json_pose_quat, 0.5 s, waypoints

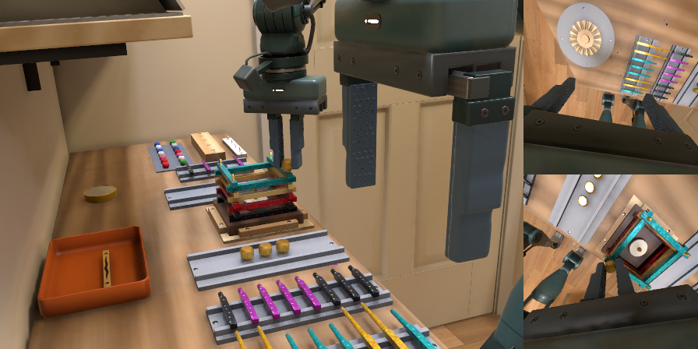R 466 -221 98, 0 0 -100, 77 -64 0, 17. L 532 207 202, 0 0 -100, 0 -100 0, 110. Base. Camera 695 470 322, -25 -91 -32, -96 28 -6
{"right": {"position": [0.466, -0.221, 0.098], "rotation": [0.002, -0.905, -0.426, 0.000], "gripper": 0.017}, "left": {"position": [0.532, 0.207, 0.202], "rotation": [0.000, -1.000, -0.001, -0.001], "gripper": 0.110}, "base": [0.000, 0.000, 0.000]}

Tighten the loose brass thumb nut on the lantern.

{"right": {"position": [0.467, -0.222, 0.098], "rotation": [0.002, -0.986, 0.169, 0.001], "gripper": 0.009}, "left": {"position": [0.532, 0.207, 0.201]}}
